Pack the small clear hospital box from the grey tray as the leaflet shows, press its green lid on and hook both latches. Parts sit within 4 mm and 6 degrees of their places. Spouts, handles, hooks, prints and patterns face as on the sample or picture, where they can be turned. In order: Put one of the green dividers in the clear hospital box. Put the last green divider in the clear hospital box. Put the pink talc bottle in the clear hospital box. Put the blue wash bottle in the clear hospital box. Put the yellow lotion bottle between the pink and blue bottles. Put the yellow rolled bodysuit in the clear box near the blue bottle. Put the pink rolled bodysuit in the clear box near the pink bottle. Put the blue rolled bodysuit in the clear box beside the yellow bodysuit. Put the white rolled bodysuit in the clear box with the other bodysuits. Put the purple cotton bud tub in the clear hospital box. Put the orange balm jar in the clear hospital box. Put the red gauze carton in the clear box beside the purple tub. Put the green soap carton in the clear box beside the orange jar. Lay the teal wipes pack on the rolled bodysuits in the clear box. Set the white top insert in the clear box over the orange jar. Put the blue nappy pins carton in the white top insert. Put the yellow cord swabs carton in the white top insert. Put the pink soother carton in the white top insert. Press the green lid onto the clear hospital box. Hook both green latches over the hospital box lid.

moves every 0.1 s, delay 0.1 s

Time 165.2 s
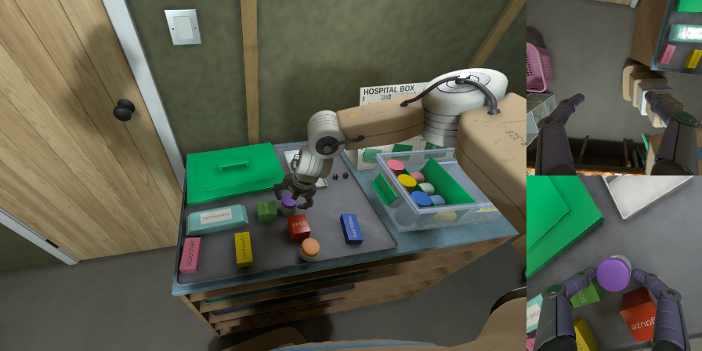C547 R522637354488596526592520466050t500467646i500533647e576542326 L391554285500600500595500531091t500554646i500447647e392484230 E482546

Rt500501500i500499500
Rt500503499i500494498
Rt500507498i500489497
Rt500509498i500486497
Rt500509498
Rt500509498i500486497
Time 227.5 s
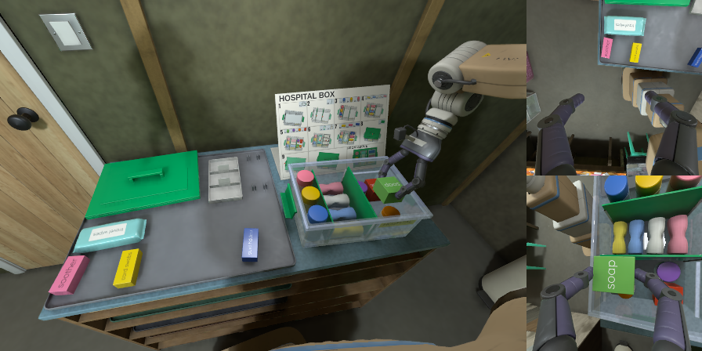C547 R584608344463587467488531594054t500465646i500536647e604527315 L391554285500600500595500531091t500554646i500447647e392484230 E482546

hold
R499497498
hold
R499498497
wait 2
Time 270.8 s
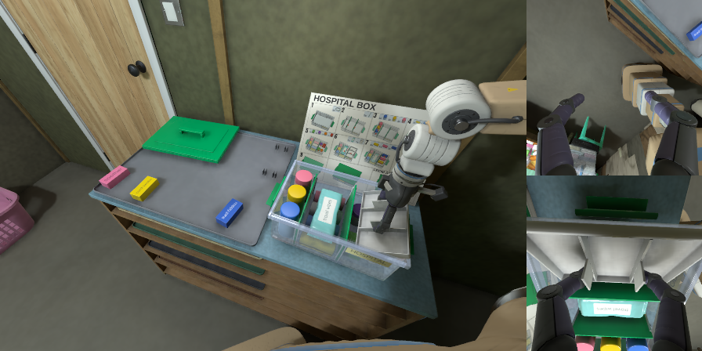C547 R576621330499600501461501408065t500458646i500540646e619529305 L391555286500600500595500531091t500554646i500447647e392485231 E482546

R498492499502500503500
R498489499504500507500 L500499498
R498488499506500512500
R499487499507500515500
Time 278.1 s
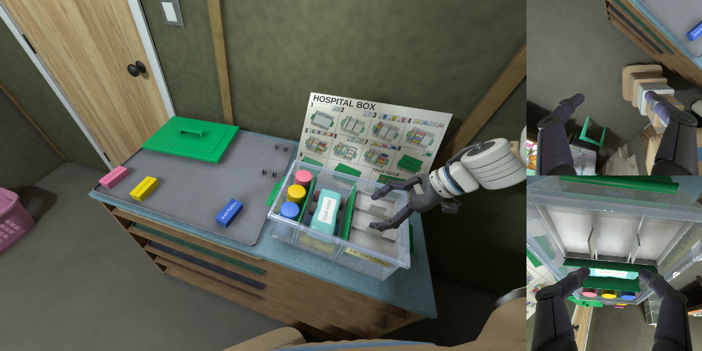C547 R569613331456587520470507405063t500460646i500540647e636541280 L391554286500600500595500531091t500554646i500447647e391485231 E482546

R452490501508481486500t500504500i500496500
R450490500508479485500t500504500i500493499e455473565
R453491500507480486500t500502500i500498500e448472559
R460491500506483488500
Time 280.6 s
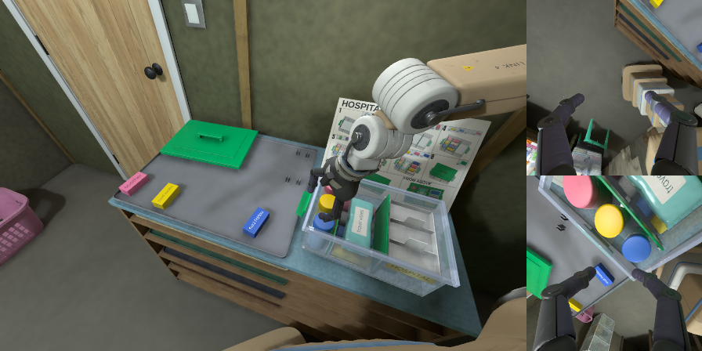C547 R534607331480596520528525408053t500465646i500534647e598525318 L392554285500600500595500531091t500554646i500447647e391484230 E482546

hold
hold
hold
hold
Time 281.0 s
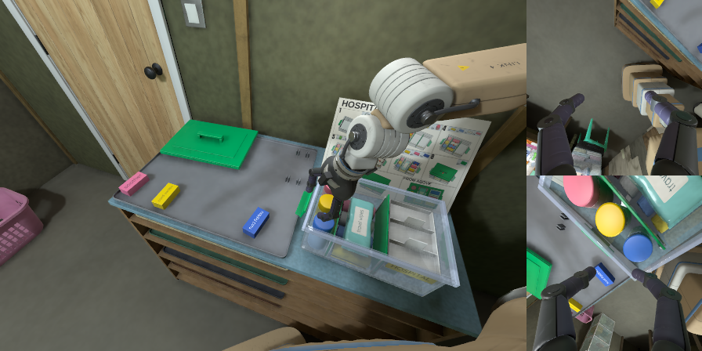C547 R533608332480596520529525407053t500465646i500534647e598524318 L391555285500600500595500531091t500554646i500447647e392485230 E482546

hold
hold
R496499499500498499500
R491500499501496497500
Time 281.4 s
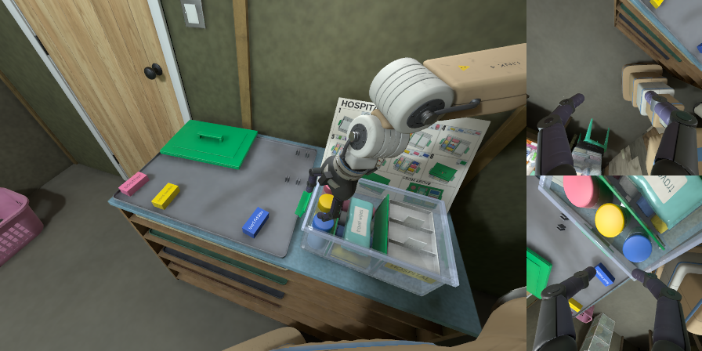C547 R533608332480596520529525408053t500465646i500534647e598524318 L391555285500600500595500531091t500554646i500447647e392485230 E482546

R482501500502492495500
R474502500502488492500
R464503500502484489500e440488511
R455504501502480487500e426484505
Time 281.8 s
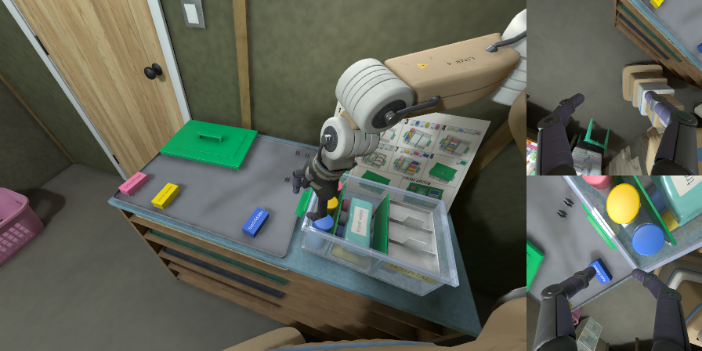C547 R524609332487597519545523414053t500465646i500534647e585523322 L391555285500600500595500531091t500554646i500447647e392485230 E482546

R449505502501477485500
R446508501500476484500
R452514500500478487500
R461521500499482489500
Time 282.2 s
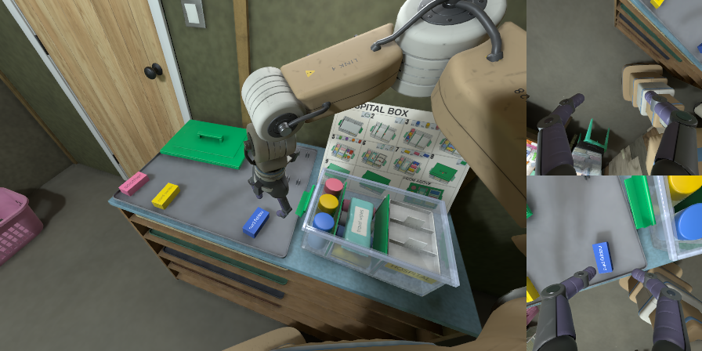C547 R500614333505598518577508437053t500465646i500534647e545521320 L391555285500600500595500531091t500554646i500447647e392485230 E482546

R474528500499487493500
R484531500500492496500
R494528501501496498500
R499524500
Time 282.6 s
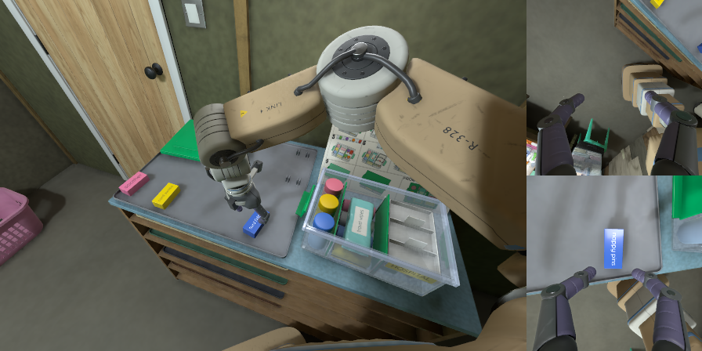C547 R492627333511598518586499449053t500465646i500534647e530531315 L392555285500600500595500531091t500554646i500447647e392485230 E482546

R502517499
R502510499500500501500
R502505499
R501502500
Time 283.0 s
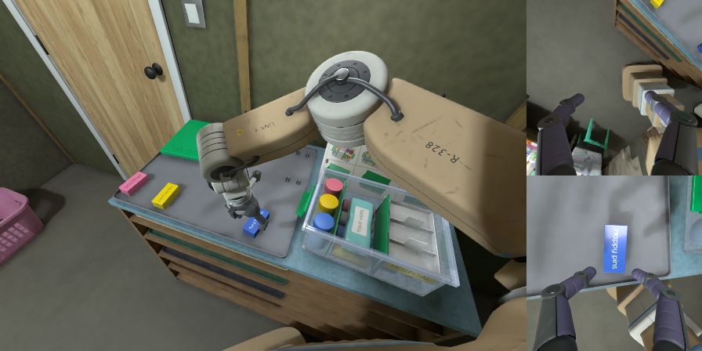C547 R492633333511598518586500449053t500465646i500534647e529534315 L391555285500600500595500531091t500554646i500447647e392485230 E482546

hold
R502499499
hold
hold
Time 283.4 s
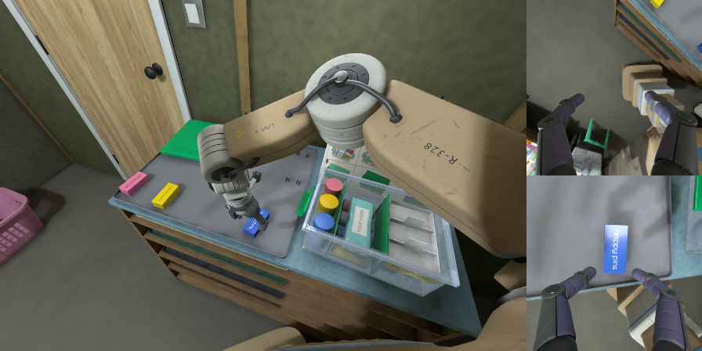C547 R492633333511598518586500449053t500465646i500534647e529535315 L391555285500600500595500531091t500554646i500447647e392485230 E482546

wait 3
R502499500
hold
hold
R502499499
hold
R502501499
R501505499
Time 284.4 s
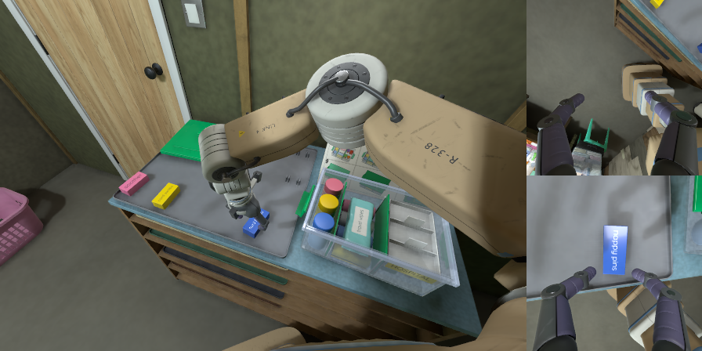C547 R492633334511598518586500449053t500465646i500534647e529535315 L391555285500600500595500531091t500554646i500447647e392485230 E482546

R501510499
R501514499
R501514499
R502510499
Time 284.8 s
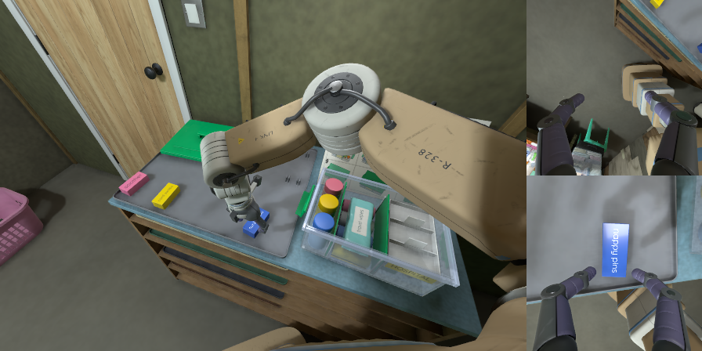C547 R492639334511598518586500449053t500465646i500534647e528540314 L391555285500600500595500531091t500554646i500447647e392485230 E482546

R502506499
R501503499
hold
R501499499
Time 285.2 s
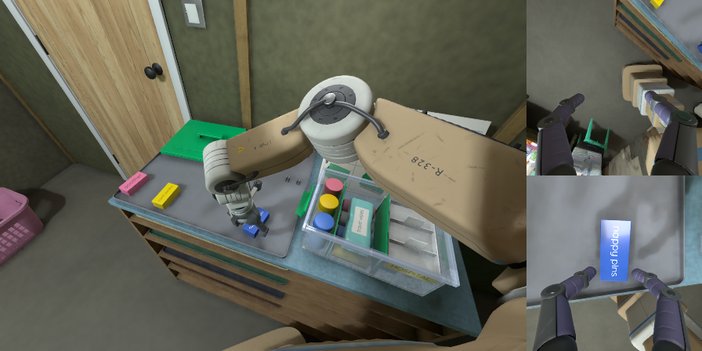C547 R492642334511598518586500449053t500465646i500534647e528541314 L391555285500600500595500531091t500554646i500447647e392485230 E482546

Rt500505500i500495500
hold
Rt500505500i500495500
Rt500505500i500495500
Rt500505500i500494500
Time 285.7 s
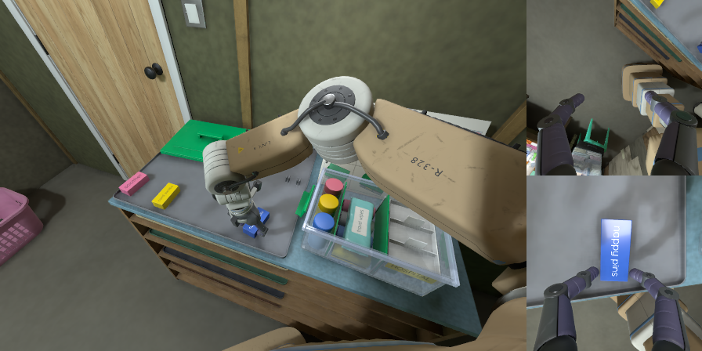C547 R492642334511598518586500449044t500470646i500530647e528541314 L391555285500600500595500531091t500554646i500447647e392485230 E482546

Rt500505500
Rt500501500i500497499
Rt500504499i500493498
Rt500507498i500488496
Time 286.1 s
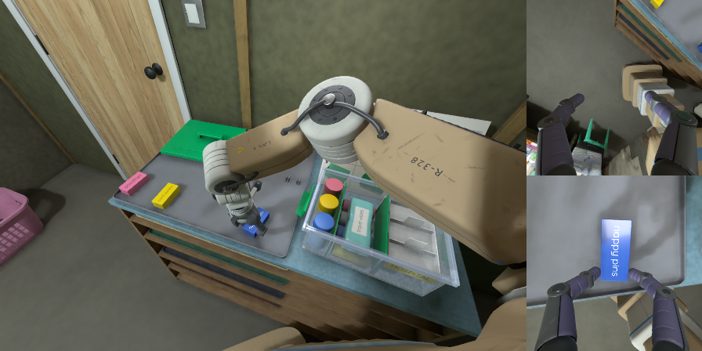C547 R492642334511598518586500449039t500472646i500528647e528541314 L391555285500600500595500531091t500554646i500447647e392485230 E482546

Rt500509497i500486496
Rt500510497
hold
Rt500509498
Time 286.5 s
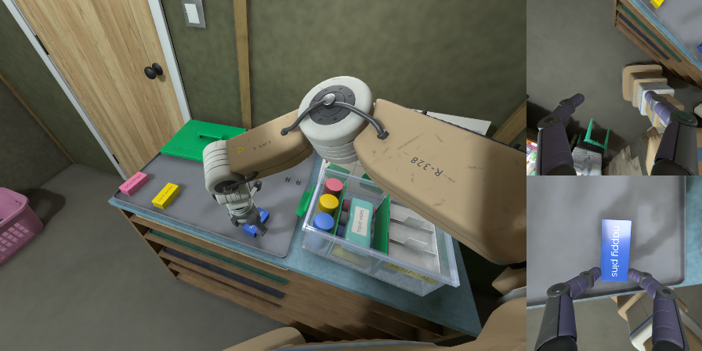C547 R492642334511598518586500449036t500473646i500526646e528541314 L391555285500600500595500531091t500554646i500447647e392485230 E482546

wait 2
R502493499
R502485499
R501473499
R502463499
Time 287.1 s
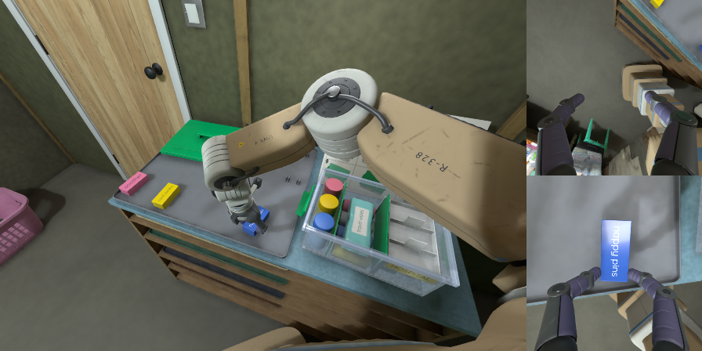C547 R492635334510598518586500449036t500473646i500526646e529537315 L391555285500600500595500531091t500554646i500447647e392485230 E482546

R502456499
R504451499500501500500
R511453499500504500500e511464498
R519458500500507500500e515464498
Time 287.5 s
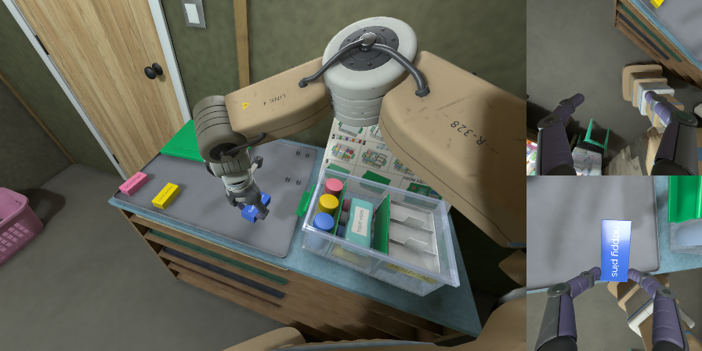C547 R494616334510598518585501447036t500473646i500526646e534522315 L391555285500600500595500531091t500554646i500447647e392485230 E482546

R532467501501512500500e524468501
R544478501501517501500e534477506
R555490502501521501500e542488510
R563497503502524501500e545490508
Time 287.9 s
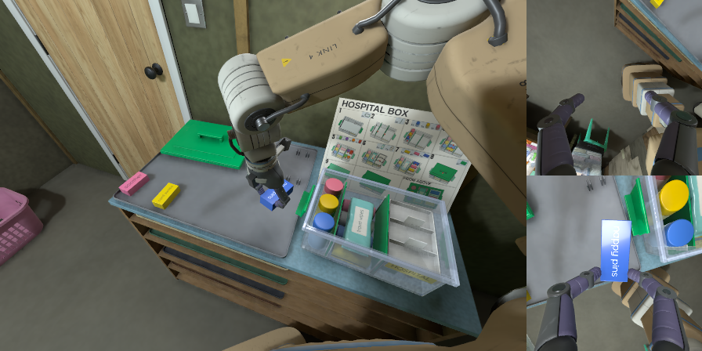C547 R511606335513598518570504428036t500473646i500526646e549511318 L392555285500600500595500531091t500554646i500447647e392485230 E482546

R566500503503526501500e547492506
R566500501503526501500e549497504
R565501502503526500500e550501502
R566501503503526500500e551504498
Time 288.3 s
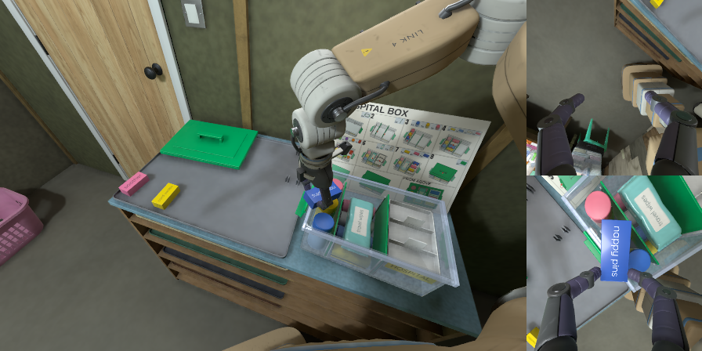C547 R539606336518597516537509407036t500473646i500526646e571509320 L391555285500600500595500531091t500554646i500447647e392485230 E482546

R567500502503526500500e552505494
R567500502504526500500e552506490
R566500502505525500500e550508486
R563501502505524500500e546511483
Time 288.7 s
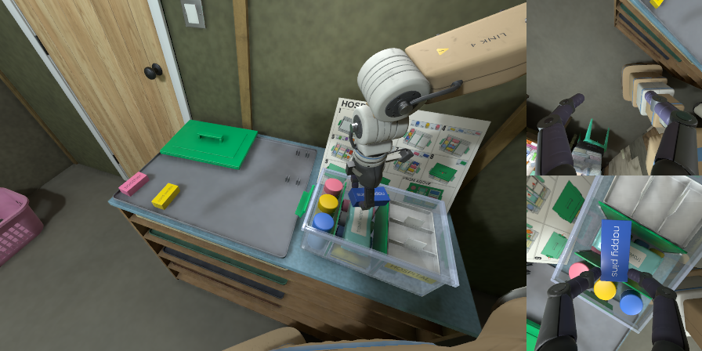C547 R568607338522596514499515401036t500473646i500526646e596512315 L391555285500600500595500531091t500554646i500447647e391485230 E482546

R556500501504522499500e539512483
R549500501504519499500e532510483
R538499502504515499500
R529498501503512499500
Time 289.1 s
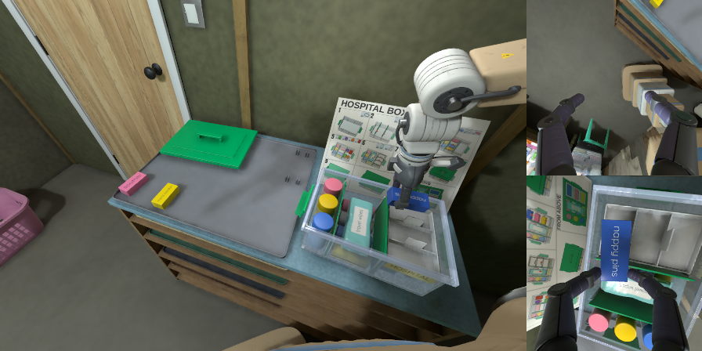C547 R590608339526596512470520407036t500473646i500526646e611516307 L391555285500600500595500531091t500554646i500447647e391485230 E482546

R520498500502508499500
R513499500502505499500
R507499499
R503498499501501499500
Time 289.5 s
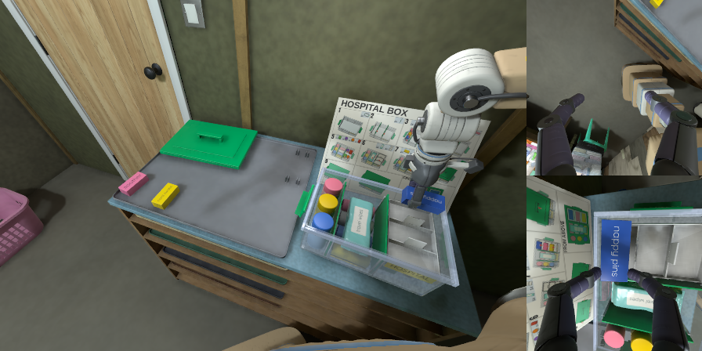C547 R596608339527595512462522410036t500473646i500526646e615518304 L391555285500600500595500531091t500554646i500447647e391485230 E482546

hold
R500498499
R500498499500500500500
hold
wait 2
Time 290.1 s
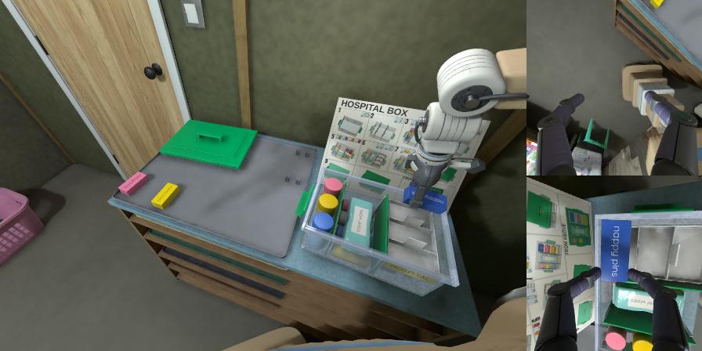C547 R597608339528595512462523410036t500473646i500526646e616518304 L391555285500600500595500531091t500554646i500447647e392485230 E482546

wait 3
R497501499500500498500
R496505499500501497500
R496513498499501497500
R498519498
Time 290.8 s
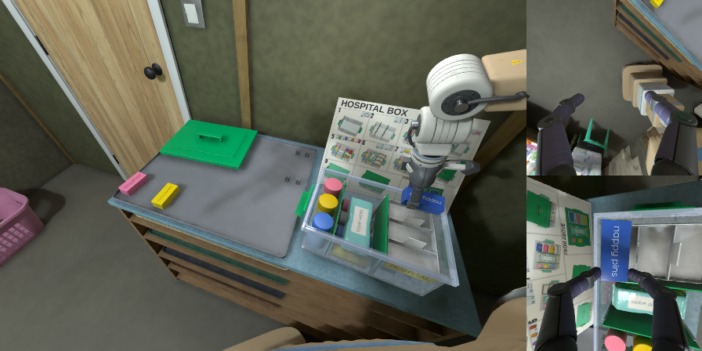C547 R596610339531594512462524411036t500473646i500526646e613518306 L391555285500600500595500531091t500554646i500447647e392485230 E482546

R500522499
R500521499
R500517498
R500513498
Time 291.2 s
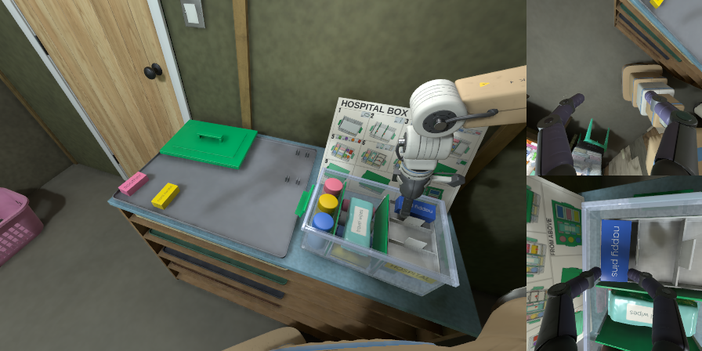C547 R596621339532594511462523411036t500473646i500526646e610523310 L391555285500600500595500531091t500554646i500447647e391485230 E482546

R499507499
R499502499e502508501
R499500499e503507500
Re499500501
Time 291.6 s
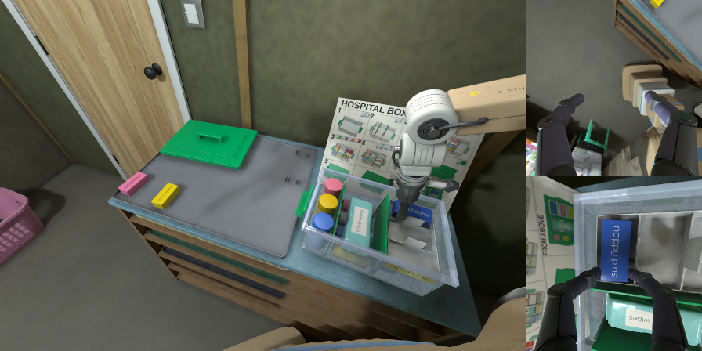C547 R596623339532594511462523411036t500473646i500526646e611526311 L391555285500600500595500531091t500554646i500447647e392485230 E482546

hold
hold
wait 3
R499498498
hold
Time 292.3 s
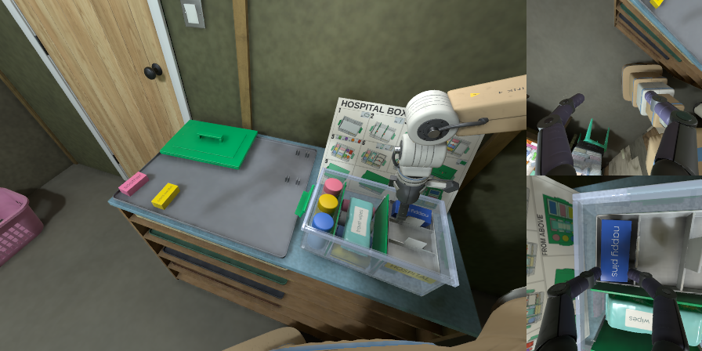C547 R596623339531594511462523411036t500473646i500526646e610526311 L391555285500600500595500531091t500554646i500447647e391485230 E482546

R499498499
hold
hold
R501498499
R502498499
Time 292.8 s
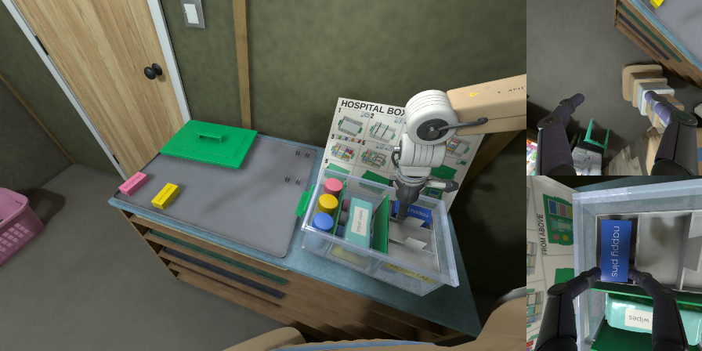C547 R595623339531594511462523411036t500473646i500526646e610526311 L391555285500600500595500531091t500554646i500447647e391485230 E482546

hold
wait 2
Rt500505499i500494499
Rt500499500i500499500
Rt500498500i500502500
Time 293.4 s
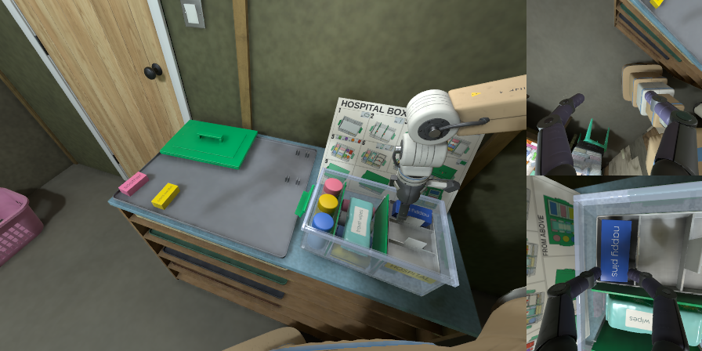C547 R596623339531594511462523411036t500473646i500527646e611526311 L391555285500600500595500531091t500554646i500447647e391485230 E482546

Rt500496500i500504500
Rt500497500
hold
Rt500498500
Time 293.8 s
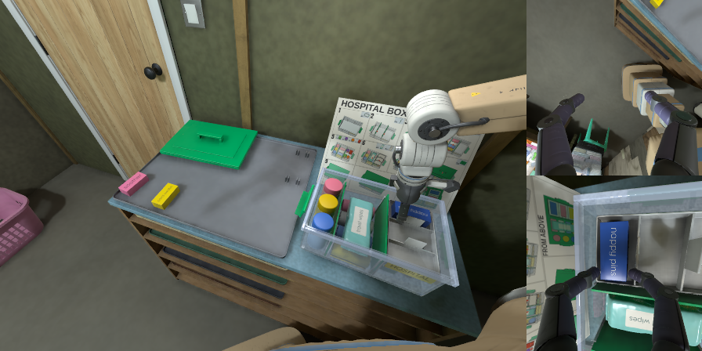C547 R596623339532594511462523411045t500469646i500531647e611526311 L391555285500600500595500531091t500554646i500447647e391485230 E482546

Ri500501500
R500496499i500501500
R500490499
R500483499
R500477499
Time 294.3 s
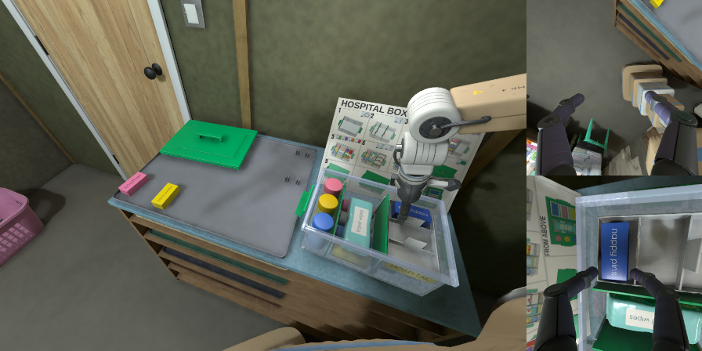C547 R596621339531594511462523411047t500468646i500531647e611525310 L391555285500600500595500531091t500554646i500447647e391485230 E482546

R498477498
R494481499501502501500
R486486499502506502500t500497500i500504500
R475489499503511503500
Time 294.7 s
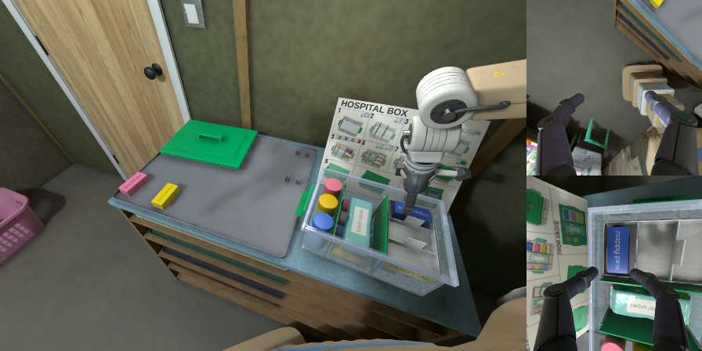C547 R595613339531594512461524411047t500468646i500531647e612521308 L391555285500600500595500531091t500554646i500447647e391485230 E482546

R462492499503516505500i500503500e473488515
R451494498504520506500e463482517
R444494498505523507500e458487518
R442495498504525508500e461494516
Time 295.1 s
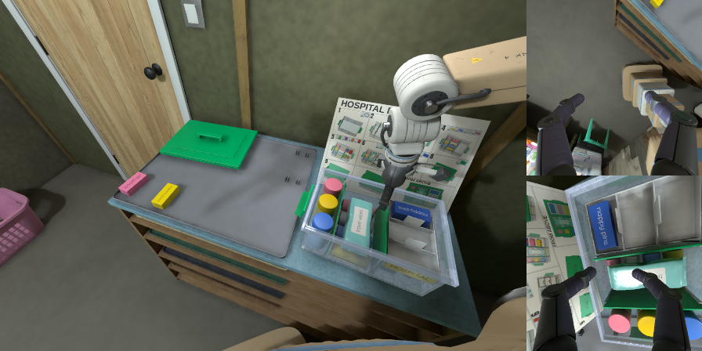C547 R576609339526596510437525427053t500465646i500535647e597514315 L391555285500600500595500531091t500554646i500447647e392485230 E482546

R445496498503524508500e465497513
R451496499503521507500
R460497499502517506500
R469498499502514505500
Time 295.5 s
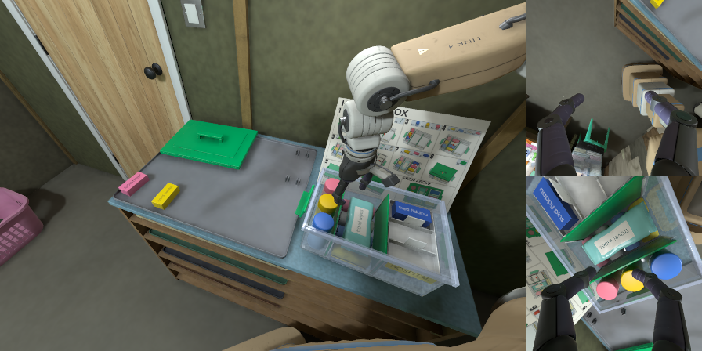C547 R556608339520598507416521451053t500465646i500535647e585514319 L391555285500600500595500531091t500554646i500447647e392485230 E482546

R478498499501510503500
R486498499501506502500
R492498499501504502500
R497499499
